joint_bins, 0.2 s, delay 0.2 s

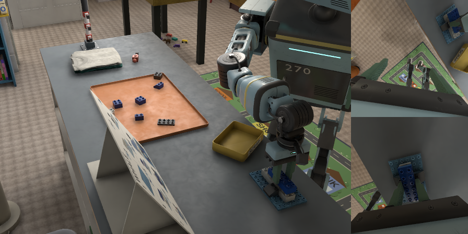R joints 117 -3 -82 54 80 -93 8, 608 31 56, 0 1 -100, 74 -67 -1, 30. L joints 151 48 -93 117 -66 97 -110, 428 204 235, 0 0 -100, 0 -100 0, 110. Torso joints 308. Base. Camera 1453 130 780, -74 -39 -55, -46 89 0

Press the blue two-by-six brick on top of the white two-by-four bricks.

127 127 128 127 127 129 128 0 128 128 128 128 128 128 128 255 128 128 128 128
